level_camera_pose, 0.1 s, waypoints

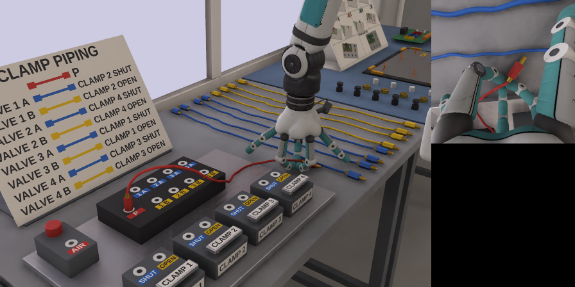R 177 552 978, 0 100 0, -22 0 -98, 5, tips 0 -9 133, 111 -36 131, 7 9 133, -7 8 133, -113 -36 129. Base. Camera 558, 0 45 89, 100 1 0
R544638495500600500478500402005t500500500i500500500m500500500r500500500l500500500 B500500500

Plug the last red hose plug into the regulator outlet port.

R544638494500600500478500403000t500505499i502499498m496495500r504496500l499499500 B500501500
